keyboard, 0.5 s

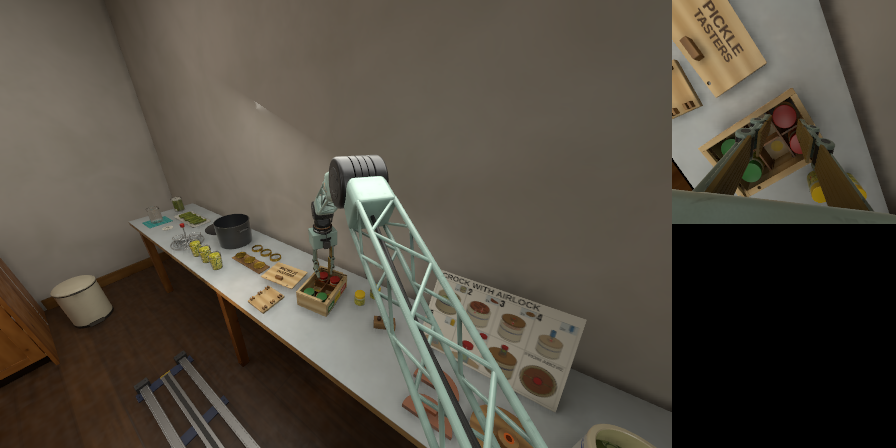R -61 728 916, 0 100 0, 92 0 38, 51. Base. Head 0 27. Camera 830, 0 45 89, 100 0 0

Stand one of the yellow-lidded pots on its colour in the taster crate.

> d76 r23 s23 i6 q9 j4 z21
